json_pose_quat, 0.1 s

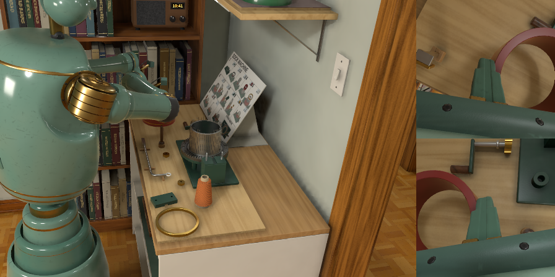R 530 120 110, 64 -9 -77, -12 -99 1, 0. L 544 274 112, 49 -3 -87, -10 -99 -2, 0. Base. Camera -321 -1240 882, 54 69 -48, 80 -59 6
{"right": {"position": [0.530, 0.120, 0.110], "rotation": [0.026, 0.938, -0.053, 0.341], "gripper": 0.000}, "left": {"position": [0.544, 0.274, 0.112], "rotation": [0.004, 0.966, -0.050, 0.253], "gripper": 0.000}, "base": [0.000, 0.000, 0.000]}

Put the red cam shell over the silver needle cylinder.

{"right": {"position": [0.528, 0.126, 0.150], "rotation": [0.017, 0.939, -0.050, 0.341]}, "left": {"position": [0.544, 0.267, 0.151], "rotation": [0.015, 0.965, -0.052, 0.255]}}
